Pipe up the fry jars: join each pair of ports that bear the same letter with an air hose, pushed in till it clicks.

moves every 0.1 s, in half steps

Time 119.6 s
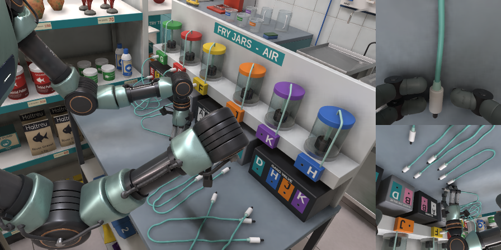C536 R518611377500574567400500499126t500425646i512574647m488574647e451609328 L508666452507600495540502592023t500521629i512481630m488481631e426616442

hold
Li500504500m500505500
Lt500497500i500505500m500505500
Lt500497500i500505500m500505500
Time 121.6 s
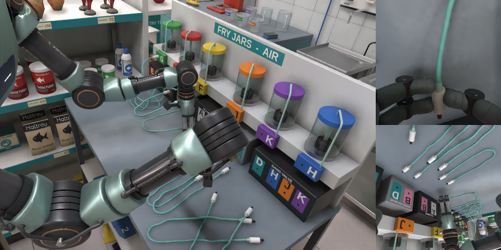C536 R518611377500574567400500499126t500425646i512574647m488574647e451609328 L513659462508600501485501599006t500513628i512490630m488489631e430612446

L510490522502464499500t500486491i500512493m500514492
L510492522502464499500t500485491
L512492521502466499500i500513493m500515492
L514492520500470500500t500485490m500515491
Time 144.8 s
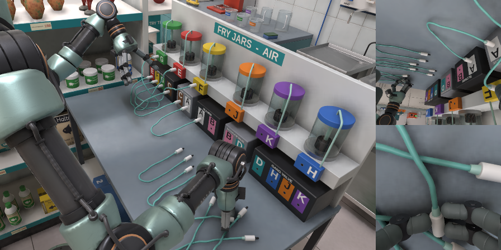C536 R540665368516599498521498598008t500486629i512511630m488512630e479606309 L469611478554575462557500582126t500575646i512426646m488426647e391609451

R496494500t500512493i500491495m500490495
R492478502500498500500t500511494
R483458506500492500500m500490495
R464442513500482500500
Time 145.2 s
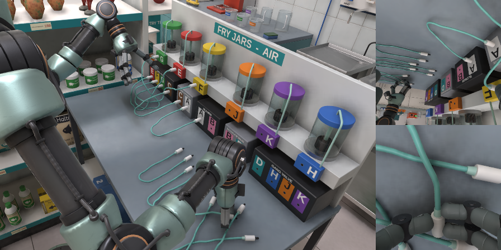C536 R539661369516599499518498598006t500487628i512510630m488511630e480604307 L469611478554575462557500582126t500575646i512426646m488426647e391609451

R451438523500472500500
R469442537500466500500t500512493i500490495m500489495
R497446550500464500500t500513492i500489494m500488494
R524450559498464501500t500514491i500488494m500487493
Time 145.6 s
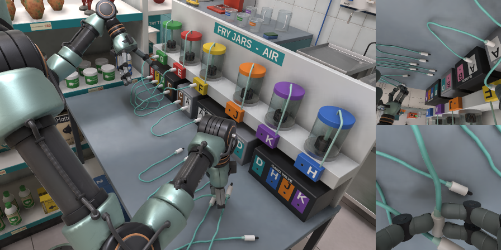C536 R533649376516599503494498600006t500487629i512510630m488511630e482604309 L469611478554575462557500582126t500575646i512426646m488426647e391609451

R539450568497464499500t500515491
R546452569499464498500i500488493m500486492
R546452569500464500500t500515490
R545452567500466500500
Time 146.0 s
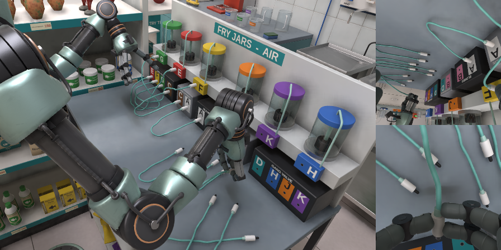C536 R543639391514599506468499595006t500487629i512510630m488511631e487608330 L469611478554575462557500582126t500575646i512426646m488426647e391609451

R545450567499466498500
R548452568499464498500
R548454568499466498500
R541466554499476498500
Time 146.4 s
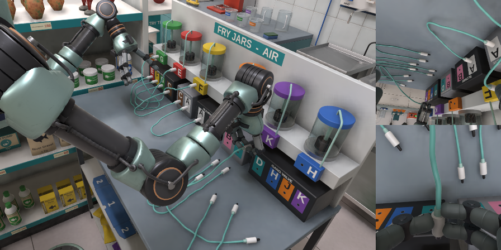C536 R554629406512599509445499583006t500487629i512510630m488511631e493603351 L469611478554575462557500582126t500575646i512426646m488426647e391609451

R531480536499486498500t500517489i500486492m500485491
R515490517
R502494504501498497500
R496498497m500484491
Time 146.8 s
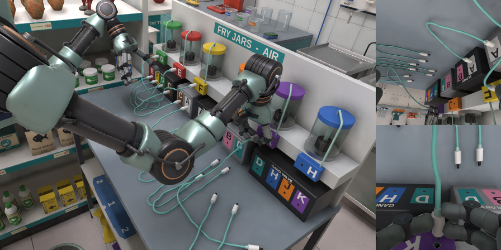C536 R559627411512599509439500579006t500488629i512510630m488511631e495599358 L469611478554575462557500582126t500575646i512426646m488426647e391609451

hold
hold
hold
hold
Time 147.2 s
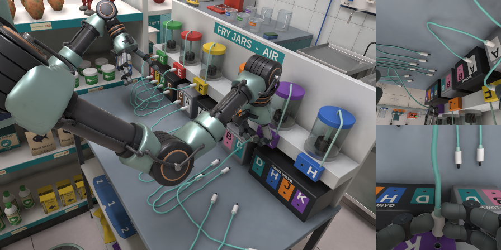C536 R559627411513599510439500579006t500488629i512510631m488511631e495599358 L469611478554575462557500582126t500575646i512426646m488426647e391609451

R497498499
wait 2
R500496500503502496500
R501494502505506493500
R504494503
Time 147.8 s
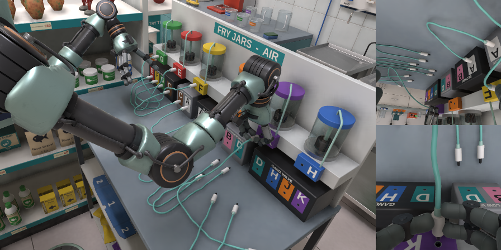C536 R559627411515598511441500581006t500488629i512510631m488511631e494600357 L469611478554575462557500582126t500575646i512426646m488426647e391609451

R504494503
R507496505502500499500
R508498507
R508496507
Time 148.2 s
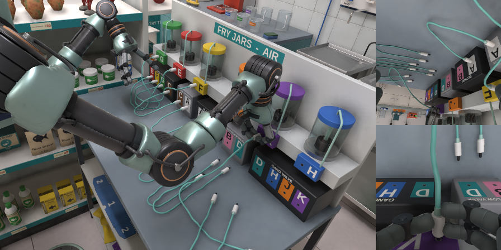C536 R561627412516598512441500581006t500488629i512510631m488511631e495599358 L469611478554575462557500582126t500575646i512426646m488426647e391609451

R511496510
R517496512
R519496513
R523494516
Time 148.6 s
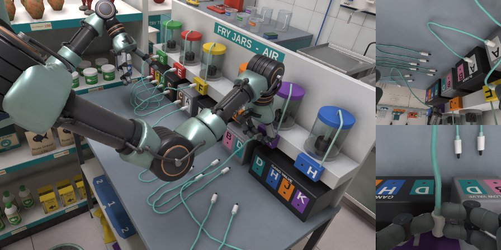C536 R562627413515598512441500581005t500488629i512510631m488511631e496597360 L468611478555575462557500582126t500575646i512426646m488426647e391609451

R526494517
R519496513
R519496513
hold
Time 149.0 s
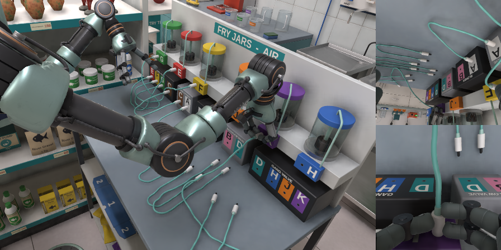C536 R563626414515598512441500581005t500488629i512510630m488511631e496596362 L468610477555575462557500582126t500575646i512426646m488426647e391609451

hold
R509496505
R497498499
R495498498
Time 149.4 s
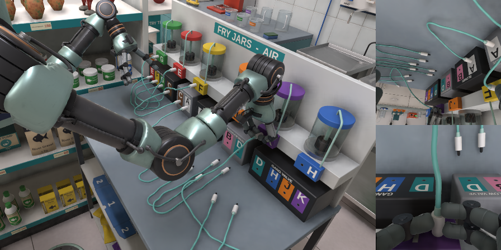C536 R563626414517598512441500581005t500488629i512510630m488511631e496598360 L469611478554575462557500582126t500575646i512426646m488426647e391609451

R495498498
hold
hold
hold
hold
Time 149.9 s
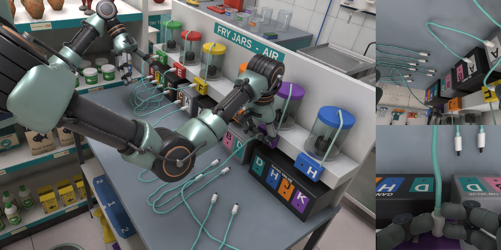C536 R563626414516598512441500581005t500488629i512510630m488511631e496598359 L469611478554575462557500582126t500575646i512426646m488426647e391609451

Rt500515490i500488493m500486492
Rt500506495i500496497m500495496
Rt500496499i500506499m500505499
Rt500492500i500510500m500508499
Rt500491501i500510500m500509500
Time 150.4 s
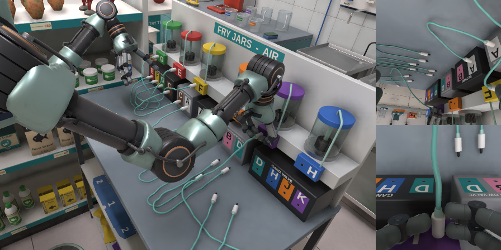C536 R563627414516598512441500581017t500482629i512516630m488516630e496598359 L469611478554575462557500582126t500575646i512426646m488426647e391609451

Rt500494501i500506501
Rt500498501m500502501
Ri500500501
R495486494500502500500t500501500
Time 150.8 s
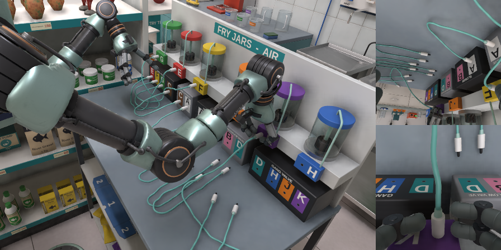C536 R563626413516598512441500581024t500479630i512520631m488520631e495598359 L469611478554575462557500582126t500575646i512426646m488426647e391609451

R489468485499504498500i500499500
R476464463498512496500
R461474432497524495500
R451484411498532492500
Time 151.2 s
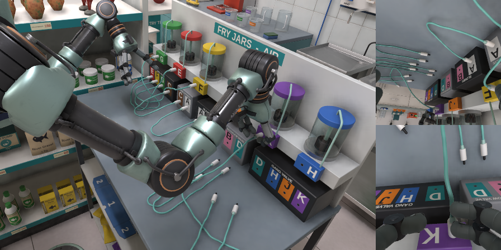C536 R557621403521597508452503588023t500479629i512519631m488520631e495601351 L469611478554575462557500582126t500575646i512426646m488426647e391609451

R450490404498536492500
R454498404497536493500
R460506406495536494500
R471518412496536495500
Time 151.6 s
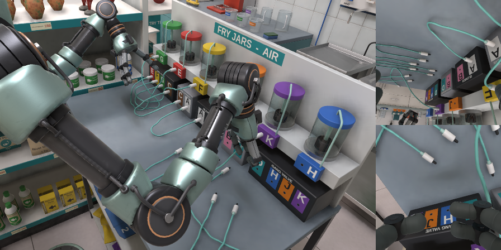C536 R548621383528596500478507597023t500479629i512519631m488520631e493601326 L469611478554575462557500582126t500575646i512426646m488426647e391609451

R485532417495536498500
R498544417493538499500
R508556419491538500500
R513562421491536500500
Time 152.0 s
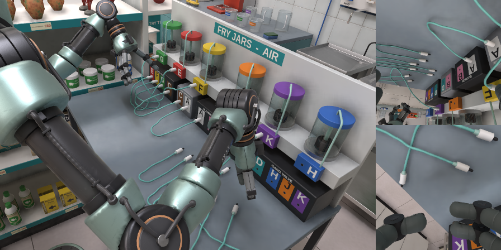C536 R548632365527595487505513599023t500479629i512519631m488520631e492594308 L469611478554575462557500582126t500575646i512426646m488426647e391609451

R516564422491536500500
R515564420491536500500
R513562421493536499500
R512554432493530499500
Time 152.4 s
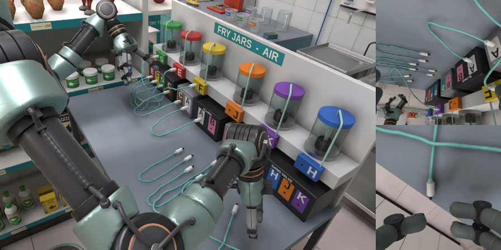C536 R552647347521594474532518593023t500479629i512519631m488520631e490591301 L469611478554575462557500582126t500575646i512426646m488426647e391609451

R508540447495524498500
R503522470496514497500
R500506487
hold
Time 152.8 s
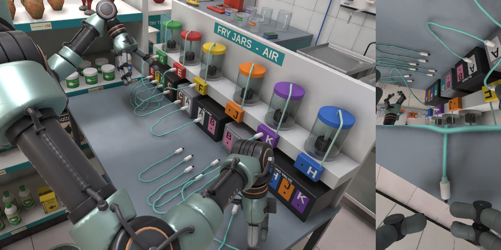C536 R553651341520593470540520590023t500479629i512519631m488520631e488591300 L469611478554575462557500582126t500575646i512426646m488426647e391609451

hold
hold
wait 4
R496500502507500505500
R496506500516500510500
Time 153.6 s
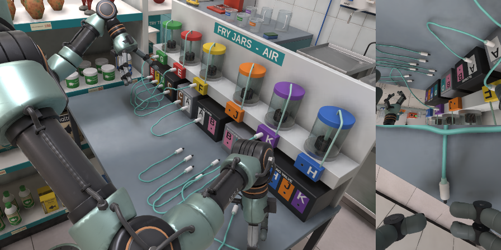C536 R553651342518594472539519590023t500479629i512519631m488520631e489590299 L469611478554575462557500582126t500575646i512426646m488426647e391609451

R496512497522500514500
R495516498525500515500
R496518500527500516500
R494520501527500516500
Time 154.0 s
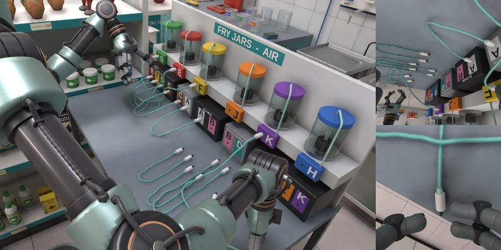C536 R552655342508599489538507592023t500479629i512519631m488520631e491582294 L469611478554575462557500582126t500575646i512426646m488426647e391609451

R496528500522500514500
R496534500515500508500
R496532502509500505500
R498524501
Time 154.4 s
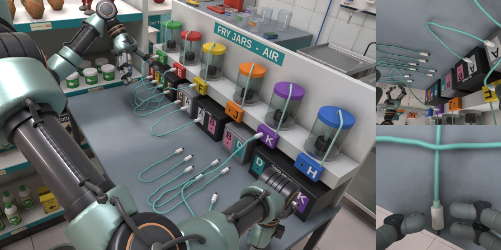C536 R552663343501600502538498593023t500479629i512519631m488520631e490584295 L469611478554575462557500582126t500575646i512426646m488426647e391609451

R497518499
R496512500
R497504499
R497500499
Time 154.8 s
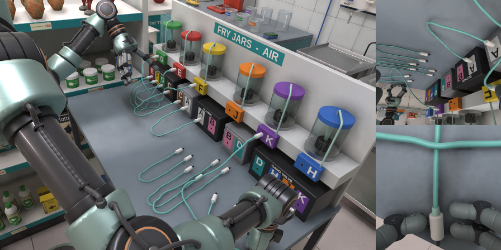C536 R552666343501600502537498593023t500479629i512519631m488520631e489588296 L469611478554575462557500582126t500575646i512426646m488426647e391609451

hold
hold
Rt500504500i500495500m500495500
hold
Rt500504500i500495500m500495500
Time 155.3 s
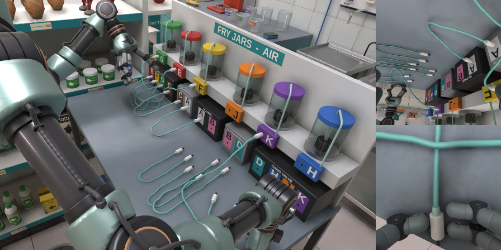C536 R552666343501600502538498593016t500483629i512515631m488516631e489588296 L469611478554575462557500582126t500575646i512426646m488426647e391609451

Rt500503500i500495500m500495500
Rt500503500i500495500m500495500
Rt500503500i500495500m500495500
Rt500498500i500495500m500500499
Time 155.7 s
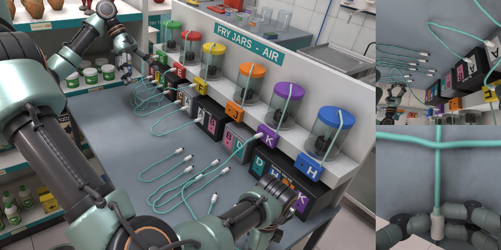C536 R552666343501600502537498593009t500485630i512511631m488512631e489588296 L469611478554575462557500582126t500575646i512426646m488426647e391609451

Rt500502498i500498498m500497498
Rt500509495i500494496m500492496
Rt500516490i500490493m500488493
R499490503500498500500t500517490i500487492m500486492
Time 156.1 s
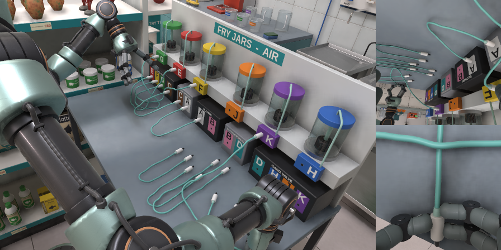C536 R552666343500600502537498593006t500486628i512509630m488511630e489588297 L469611478554575462557500582126t500575646i512426646m488426647e391609451

R503474505497494499500
R512468512493486499500
R520472519488476499500i500486492m500486492
R525482528487470500500
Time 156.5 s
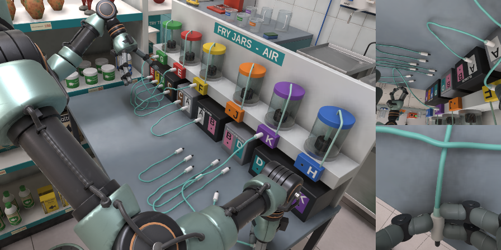C536 R556661346501600496525504597006t500487628i512509630m488511630e490590301 L469611478554575462557500582126t500575646i512426646m488426647e391609451

R527488529486468498500
R526490527486470498500
R526490527486470498500
R526492527486470498500
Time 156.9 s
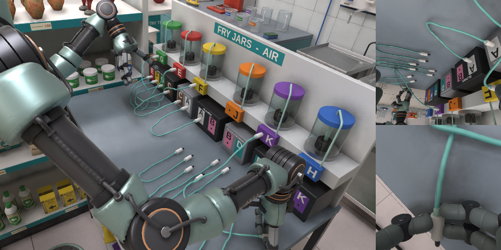C536 R562659352504599486502514599006t500487628i512509630m488510630e492598315 L469611478554575462557500582126t500575646i512426646m488426647e391609451

R526492527486468498500
R526492527486468498500
R526492527486468498500
R526492527486468498500
